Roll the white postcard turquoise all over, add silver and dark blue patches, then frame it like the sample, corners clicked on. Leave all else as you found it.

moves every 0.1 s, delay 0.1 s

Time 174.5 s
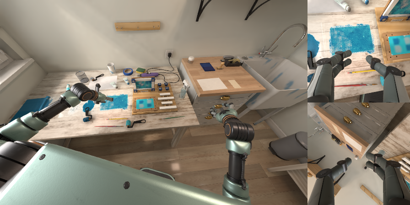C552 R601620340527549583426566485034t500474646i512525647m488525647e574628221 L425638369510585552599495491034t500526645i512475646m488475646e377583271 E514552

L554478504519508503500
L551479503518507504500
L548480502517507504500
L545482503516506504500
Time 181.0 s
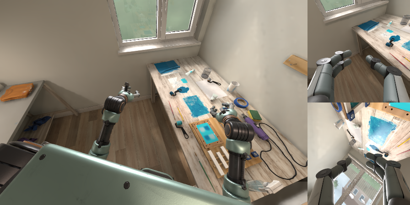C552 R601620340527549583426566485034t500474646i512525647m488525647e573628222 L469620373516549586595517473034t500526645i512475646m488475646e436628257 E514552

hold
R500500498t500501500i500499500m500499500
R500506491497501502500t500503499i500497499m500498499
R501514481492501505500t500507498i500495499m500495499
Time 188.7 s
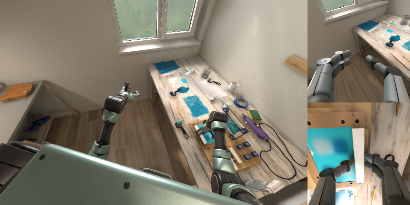C552 R592684324495600499404494473021t500483643i512521647m488521646e574624248 L469620373516549586595517473034t500526645i512475646m488475646e436628257 E514552

Rt500489503
Rt500489503i500501500m500501500
R501500499t500489503
R502493499t500488503
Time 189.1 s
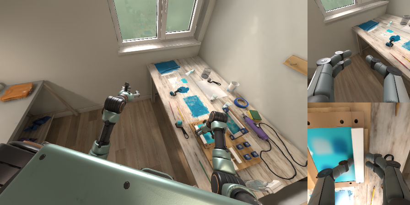C552 R592684324494600499404494473027t500479644i512524647m488524646e574624248 L469620373516549586595517473034t500526645i512475646m488475646e436628257 E514552

R502486499t500488503
R502482498t500498500
R503482494t500505499
R507488485
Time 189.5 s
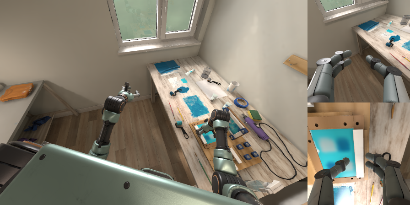C552 R592678323494600499404494473038t500469647i512524647m488524646e574624247 L469620373516549586595517473034t500526645i512475646m488475646e436628256 E514552

R513495475501500499500t500505499
R521499462
R527499452500500499500
R529499447500500498500
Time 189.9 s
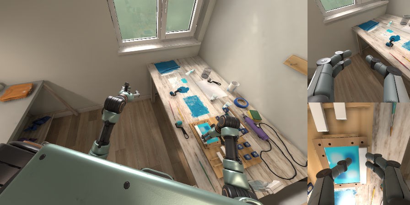C552 R601676307496600500404496473032t500475645i512524647m488524646e585626231 L469620373516549586595517472034t500526645i512475646m488475646e436628256 E514552

R529499447
R527499451500500498500
R523499460
R516499470500500499500
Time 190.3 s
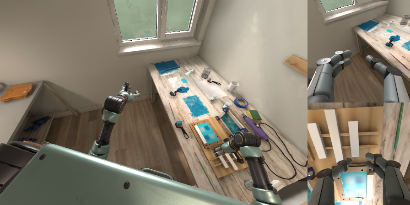C552 R611676289499600500404499473032t500475645i512524647m488524646e598620213 L469620373516549586595517472034t500526645i512475646m488475646e436628257 E514552

R510499480
R505499490
hold
hold
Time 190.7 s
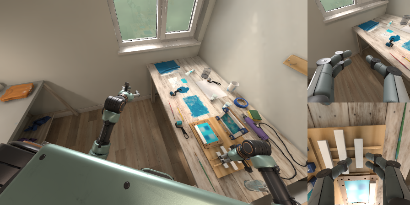C552 R615676282499600500404499473032t500475645i512524647m488524646e607612203 L469620374516549586595517473034t500526645i512475646m488475646e436628257 E514552

R499499499
R499501499
R499510498501501499500
R499519498
R498519499500501499500
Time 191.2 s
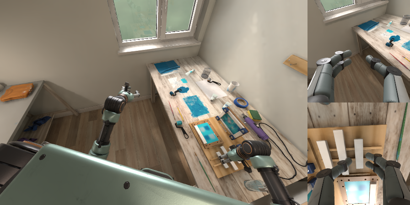C552 R615678282500600500404500474032t500475645i512524647m488524646e606613203 L469620373516549586595517473034t500526645i512475646m488475646e436628257 E514552

R499515500
R499508499
hold
hold
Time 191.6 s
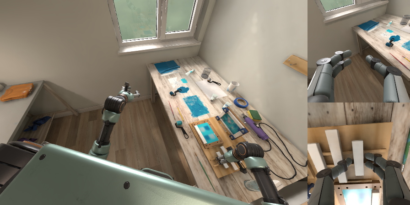C552 R615684282500600500403500475031t500475645i512524646m488523646e602616204 L469620374516549586595517473034t500526645i512475646m488475646e436628257 E514552

Ri500500501
Rt500504500i500497501m500497501
Rt500505500i500496501m500496501
hold
Rt500505500i500495500m500495500
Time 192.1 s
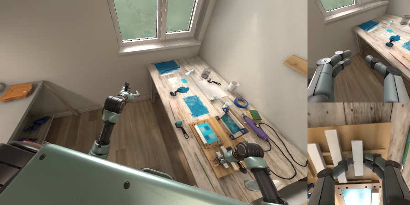C552 R615684282500600500403500474027t500478645i512522647m488522647e602616204 L469620374516549586595517473034t500526645i512475646m488475646e436628257 E514552

R502502499t500504500i500494500m500494500
Rt500506498i500494498m500494498
Rt500517493i500486495m500486495
Rt500526486i500479491m500478491
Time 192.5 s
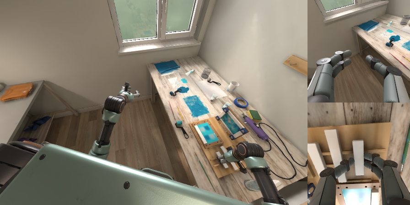C552 R615684282500600500403500474021t500481646i512519647m488519647e602616204 L469620374516549586595517473034t500526645i512475646m488475646e436628257 E514552

R501500499
R501491499t500525487i500479492
R501482500t500526487i500478491m500478491
R500480503500506500500t500526486i500477490m500477490
